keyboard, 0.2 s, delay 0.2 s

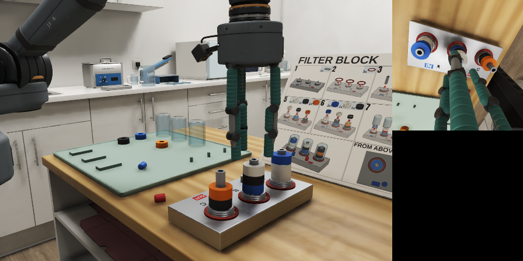R 86 151 530, 1 100 0, 19 -1 -98, 48. Base. Camera 267, 0 22 98, 100 2 0

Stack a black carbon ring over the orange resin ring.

> a27 f3 w38
